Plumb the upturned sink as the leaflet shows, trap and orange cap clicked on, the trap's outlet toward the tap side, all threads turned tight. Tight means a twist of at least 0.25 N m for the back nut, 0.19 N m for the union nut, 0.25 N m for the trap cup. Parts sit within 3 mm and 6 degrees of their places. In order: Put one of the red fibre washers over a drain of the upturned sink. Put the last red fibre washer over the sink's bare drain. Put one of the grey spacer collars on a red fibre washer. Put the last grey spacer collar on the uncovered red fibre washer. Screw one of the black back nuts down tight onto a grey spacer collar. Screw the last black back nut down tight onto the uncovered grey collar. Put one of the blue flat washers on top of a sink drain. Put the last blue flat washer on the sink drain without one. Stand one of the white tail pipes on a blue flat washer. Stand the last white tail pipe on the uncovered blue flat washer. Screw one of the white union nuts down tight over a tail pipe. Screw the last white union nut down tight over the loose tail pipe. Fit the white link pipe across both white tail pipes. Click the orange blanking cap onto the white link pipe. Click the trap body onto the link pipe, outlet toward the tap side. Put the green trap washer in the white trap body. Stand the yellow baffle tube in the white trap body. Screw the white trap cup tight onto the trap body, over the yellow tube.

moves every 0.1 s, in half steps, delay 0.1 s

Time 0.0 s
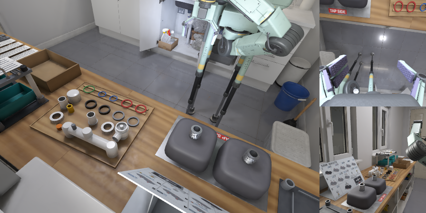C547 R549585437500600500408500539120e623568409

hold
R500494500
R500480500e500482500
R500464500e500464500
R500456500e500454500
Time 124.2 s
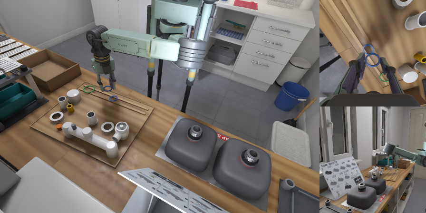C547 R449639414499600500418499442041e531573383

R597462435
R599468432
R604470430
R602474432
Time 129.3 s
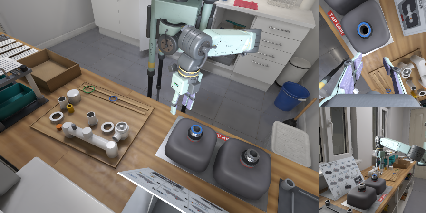C547 R525616364500600499418500442056e594575419

R394540575e466484466
R395548574
R399548572
R397550572e439516433
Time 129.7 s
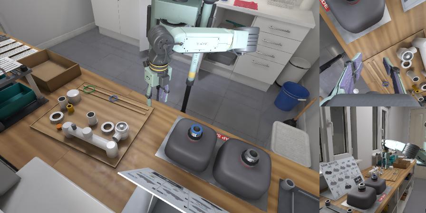C547 R503624380501600499418500442056e587572412

R398550571e430528425
R397550572
R398548574
R398546574e390506438
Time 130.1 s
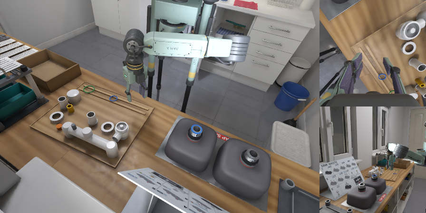C547 R481635395501600500418500442056e571574397

R397546572e380530435
R409540564e386530448
R422532555
R444522539
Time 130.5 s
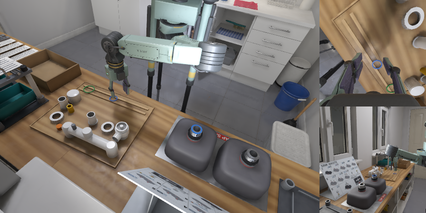C547 R460644410501600500418500442056e546577385

R465514523
R484506510
hold
R500500500
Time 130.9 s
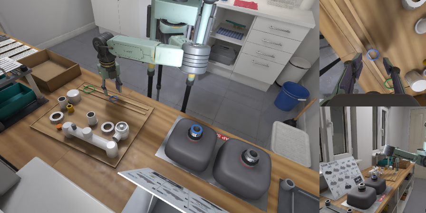C547 R452647416500600500418500442056e535577382

hold
hold
R500512500
R500526500
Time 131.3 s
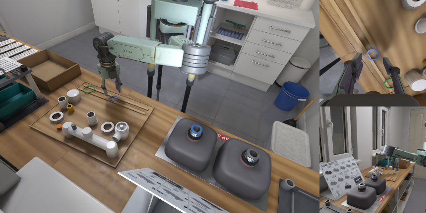C547 R452647416500600500418500442056e535577382

R500538500
R500542500
R500534500
R501524498
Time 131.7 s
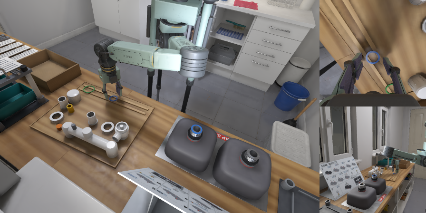C547 R452656416500600500418500442056e534581381

hold
R500504500
hold
R500500500500500500483
